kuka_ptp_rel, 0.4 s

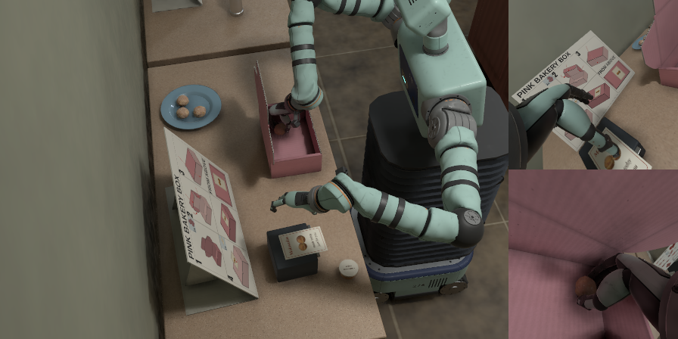R joints 120 31 -111 105 -129 92 -70, 487 -46 29, -4 2 -100, 79 -61 -4, 33, tips 12 15 105, 18 61 105, 3 61 106. L joints 29 91 -3 106 119 -70 32, 506 366 181, 4 -24 -97, -96 26 -10, 81, tips 13 10 103, 18 -89 104, 3 -90 105. Torso joints 203. Base. Camera 643 1239 1496, -3 -61 -79, -99 12 -6

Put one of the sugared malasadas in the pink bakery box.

R: PTP_REL {A1 -0.61, A2 -0.56, A3 -0.24, A4 -0.39, A5 -0.43, A6 -0.25, A7 0.51}
R: GRIP(29.0)
L: PTP_REL {A1 0.04, A2 -0.03, A3 -0.03, A4 -0.05, A5 0.01, A6 -0.03, A7 -0.03}
